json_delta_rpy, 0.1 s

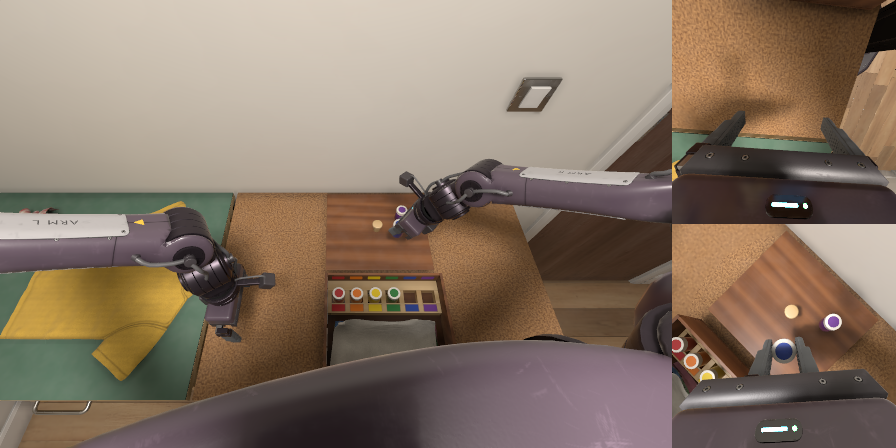R 507 -276 121, 34 25 -91, 60 -80 1, 31. L 371 139 137, 0 0 -100, -97 23 0, 110. Base. Camera 125 -17 799, 53 -12 -84, -23 -97 0

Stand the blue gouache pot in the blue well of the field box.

{"right": {"position": {"x": -15.0, "y": 0.3, "z": 0.0}, "rotation": {"roll": 0.0, "pitch": 0.0, "yaw": 4.0}, "grip": 0.26}}
